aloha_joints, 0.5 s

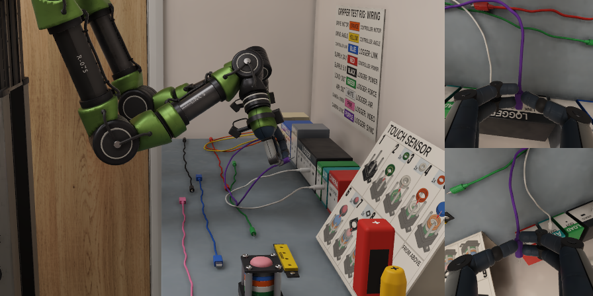R joints -16 13 109 -38 -112 -71, 581 -147 137, 42 12 -90, 17 96 21, 3, tips 0 -10 126, 12 9 130, -12 11 131. L joints -11 17 101 -42 -110 -90, 583 194 117, 20 -4 -98, -4 100 -5, 4, tips 0 12 127, 12 -9 129, -12 -10 130. Torso joints 683. Base. Camera 377 -1596 527, 4 97 -23, 100 -4 1
[-0.191, 0.293, 1.756, -0.728, -1.927, -1.566, 0.03, 0.000, 0.012, 0.127, 0.012, -0.009, 0.129, -0.012, -0.010, 0.130, -0.271, 0.222, 1.898, -0.656, -1.952, -1.242, 0.02, 0.000, -0.010, 0.126, 0.012, 0.009, 0.130, -0.012, 0.011, 0.131, 0.683, 0.000, 0.000, 0.000]

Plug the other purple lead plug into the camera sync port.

[-0.191, 0.303, 1.751, -0.734, -1.935, -1.580, 0.00, 0.000, 0.001, 0.121, 0.012, 0.000, 0.125, -0.012, -0.001, 0.125, -0.271, 0.224, 1.904, -0.658, -1.959, -1.248, 0.00, 0.000, -0.002, 0.121, 0.012, 0.001, 0.125, -0.012, 0.000, 0.125, 0.675, 0.000, 0.000, 0.000]
